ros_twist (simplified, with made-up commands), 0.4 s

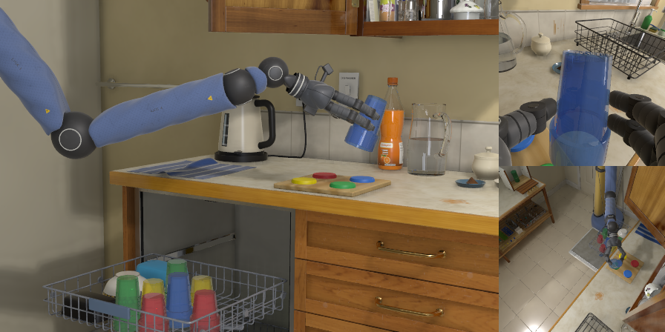R 845 -956 535, 70 -54 -46, -57 -82 10, 58, tips 0 -40 176, 15 40 178, -15 41 178. Base. Camera -793 -2106 694, 72 68 -14, 69 -73 1

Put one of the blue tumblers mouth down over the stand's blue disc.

twist: {linear: {x: 0.119, y: 0.124, z: -0.086}, angular: {x: -0.24, y: -0.55, z: -0.25}}
gripper: {position: 0.044}
thumb: {thumb_x: 0.000, thumb_y: 0.000, thumb_z: 0.000}
index: {index_x: 0.000, index_y: 0.000, index_z: 0.000}
middle: {middle_x: 0.000, middle_y: 0.000, middle_z: 0.000}
cmd_vel: {linear: {x: 0.000, y: 0.000}, angular: {z: 0.000}}
